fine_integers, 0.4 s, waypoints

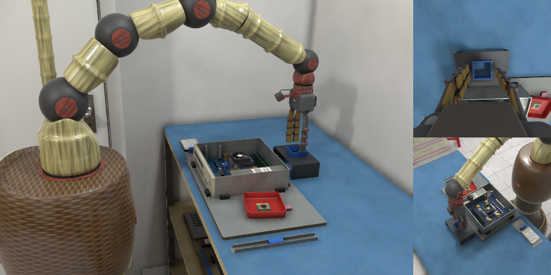R 771 130 102, 0 0 -100, 4 -100 0, 68. Camera 184 -1145 686, 19 90 -39, 98 -20 1
77119,12957,10169,-31402,-692,70,6827

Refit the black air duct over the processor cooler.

76914,12904,8895,-31395,-666,-91,6823
